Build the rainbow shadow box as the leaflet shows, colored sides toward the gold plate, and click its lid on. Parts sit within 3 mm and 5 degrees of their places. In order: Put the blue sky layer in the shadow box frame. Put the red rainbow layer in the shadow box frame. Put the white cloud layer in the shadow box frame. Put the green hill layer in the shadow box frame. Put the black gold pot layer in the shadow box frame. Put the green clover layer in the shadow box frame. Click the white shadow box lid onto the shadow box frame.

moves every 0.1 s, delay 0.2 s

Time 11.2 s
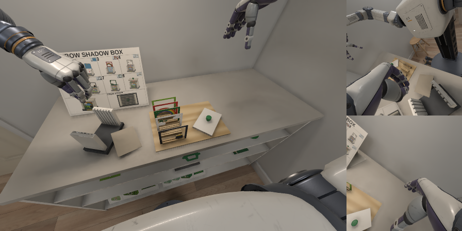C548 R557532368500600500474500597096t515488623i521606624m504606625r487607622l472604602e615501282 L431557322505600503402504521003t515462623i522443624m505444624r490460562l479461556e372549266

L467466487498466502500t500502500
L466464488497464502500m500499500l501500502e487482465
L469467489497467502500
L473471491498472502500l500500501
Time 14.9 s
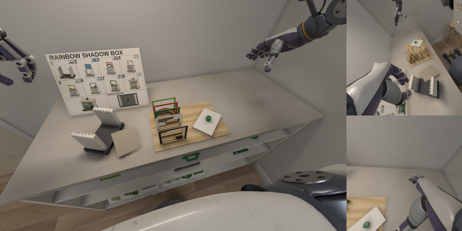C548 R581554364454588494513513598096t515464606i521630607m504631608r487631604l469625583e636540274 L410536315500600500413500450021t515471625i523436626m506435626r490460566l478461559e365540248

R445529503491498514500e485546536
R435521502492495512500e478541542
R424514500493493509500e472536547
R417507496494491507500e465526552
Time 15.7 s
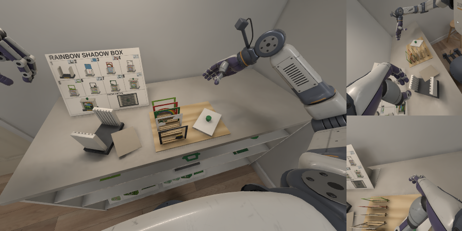C548 R535569364432568472497536593096t515464606i521630607m504631608r487631604l469625583e621569303 L410536315499600500413500450021t515471625i523436626m506435626r490460566l478461559e366540248

R417486466503488494500e446481545
R423486462506489492500e445472540
R431487459508490491500e446465533
R439490457510492490500e449460527
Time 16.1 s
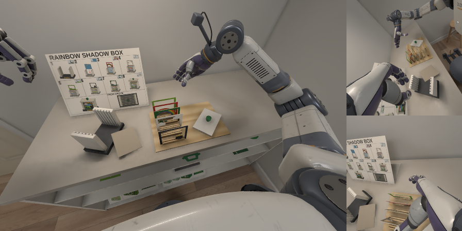C548 R502565353440571462484536592096t515464606i521630607m504631608r487631604l469625583e602566322 L410536315499600500413500450021t515471625i523436626m506435626r490460566l478461559e366540248

R446493458511493489500e448456520
R453497460512494489500e450456514
R460500463513495489500e453455508
R468502467514496489500e457457503
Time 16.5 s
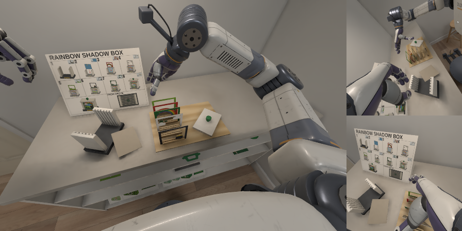C548 R476562336457583466477527594096t515464606i521630607m504631608r487631604l469625583e577547334 L410536315499600500413500450021t515471625i523436626m506435626r490460566l478461559e366540248

R474503470514497490500e460457498
R480504475514498491500e464461495
R484505479513499492500e468464492
R488505484512499493500e472470491
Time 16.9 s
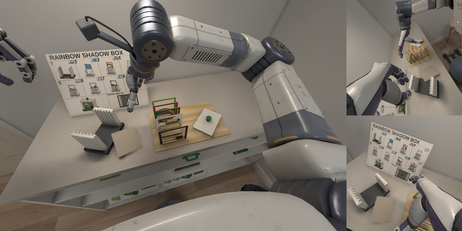C548 R466563326469593478475515596096t515464606i521630607m504631608r487631604l469625583e565535335 L410536315500600500413500450021t515471625i523436626m506435626r490460566l478461559e366540248

R491505487511499494500e475474490
R493505491510499495500e480479491
R495504493508500496500e484482492
R497503495506500497500e488487494
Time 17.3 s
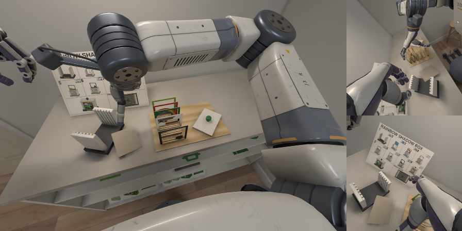C548 R461565319479598493475501597096t515464606i521630607m504631608r487631604l469625583e554522332 L410536315500600500413500450021t515471625i523436626m506435626r490460566l478461559e366540248

R498501497e493492496
R499500499502500499500
hold
hold
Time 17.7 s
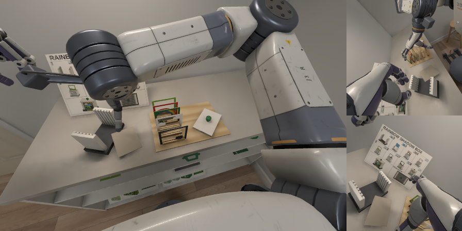C548 R459566318483599502475494597096t515464606i521630607m504631608r487631604l469625583e549517330 L410536315500600500413500450021t515471625i523436626m506435626r490460566l478461559e366540248

Rt498501500i501499501m500499502r499499502l498500500
Rt488510508i503495505m500496506r498496505l497491510
Rt489518513r499490507l499493508
Rt491521513i502495505m500496506r499487507l500493508
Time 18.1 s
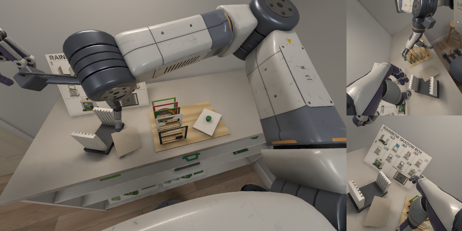C548 R459566318484599503475493597096t514464606i522629608m504630609r487630605l468625584e548517329 L410536315500600500413500450021t515471625i523436626m506435626r490460566l478461559e366540248

Rt491519507i500496504m500495505r497486507l499490509
Rt493512503m500495505r494486505l495488509
Ri500500501m500498504r496486505l495488508
Ri500503499r498486504l496487507
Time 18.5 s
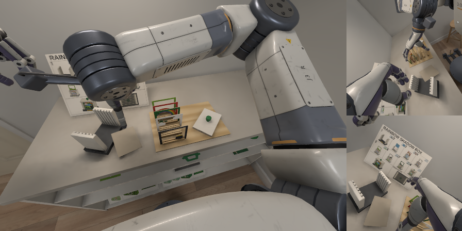C548 R459566318484599503475493597096t501487620i524624614m504625616r484616614l467612597e548517329 L410536315500600500413500450021t515471625i523436626m506435626r490460566l478461559e366540248

Ri500504498m500503500r501486503l497487506
Ri500504497m500504499r502486502l498486505
Ri500503498m500505499r502486501l500487504
Rr502486500l503488503
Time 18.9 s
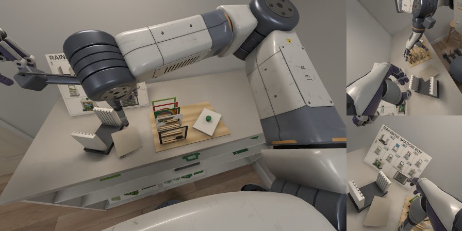C548 R459566318484599503475493597096t497491621i524626613m504625619r482598619l461595606e548517329 L410536315500600500413500450021t515471625i523436626m506435626r490460566l478461559e366540248

Rm500504499r502486499l504488502
Rm500504499r502486498l505488502
Rt514488498i497492503m500494498r502535495l507528488
Rt517476490i497497499m500499493r501550488l504543478
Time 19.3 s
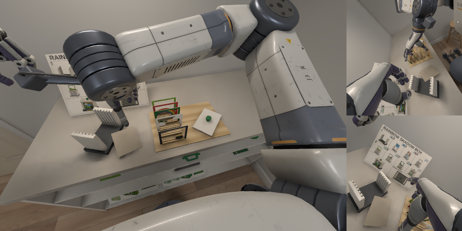C548 R459566318484599503475493597096t497491621i524629611m504631618r484578618l464578610e548517329 L410536315500600500413500450021t515471625i523436626m506435626r490460566l478461559e366540248

Rt513476487i498502495m500500491r502547487l503540478
Rt507483488r503521488l502518485
Rt503493493r502508494l501508491
Rl501505494
